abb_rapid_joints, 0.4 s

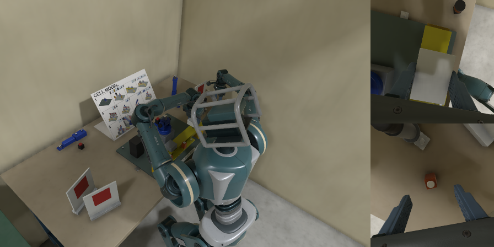R joints 102 49 -116 39 -72 86 -78, 549 -539 75, -1 -1 -100, 91 -41 0, 68. L joints 116 -2 -96 88 -68 68 14, 378 -161 182, 8 -28 -96, -96 -27 0, 49. Torso joints 291. Base. Camera -337 567 1029, 55 -51 -65, -62 -78 9
T_ROB_R: MoveAbsJ [101.8,49.5,-116.0,39.3,-72.5,85.7,-78.4], vmax, fine, tool0;
T_ROB_R: g_MoveTo 68.3;
T_ROB_L: MoveAbsJ [115.8,-2.3,-95.7,87.5,-68.2,68.5,14.2], vmax, fine, tool0;
T_ROB_L: g_MoveTo 49.4;
Set_torso [290.8];
Set_base [0.0,0.0,0.0];

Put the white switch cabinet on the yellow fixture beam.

T_ROB_L: MoveAbsJ [114.2,-2.7,-96.9,88.0,-69.7,66.6,14.3], vmax, fine, tool0;
T_ROB_L: g_MoveTo 45.1;
Set_base [0.0,-0.1,0.0];
